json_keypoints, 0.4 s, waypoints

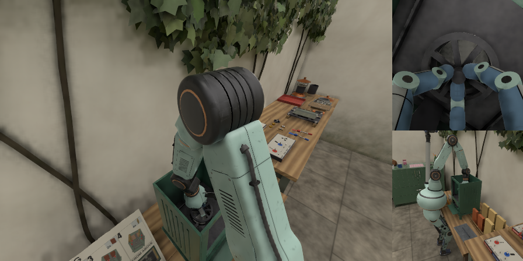R 273 -123 242, -12 -23 -97, -7 97 -23, 12, tips 0 -14 146, 13 8 147, -11 6 145. Base. Head -45 34. Camera 34 147 897, 59 -59 -56, -71 -71 0
{"arm": {"points": [287.2, -94.7, 357.8, 274.0, -138.2, 245.6, 271.7, -107.1, 238.3], "thumb": [0.0, -13.7, 146.4], "index": [13.4, 7.7, 147.0], "middle": [-11.2, 6.2, 145.0]}, "base": [0.0, 0.0, 0.000], "head": [-0.786, 0.592]}

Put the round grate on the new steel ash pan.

{"arm": {"points": [288.8, -98.9, 340.7, 276.3, -132.8, 225.8, 274.2, -112.7, 221.9], "thumb": [0.0, 0.4, 139.1], "index": [-6.0, -6.8, 133.9], "middle": [4.8, -2.7, 135.3]}, "base": [0.2, -0.1, 0.000], "head": [-0.784, 0.593]}
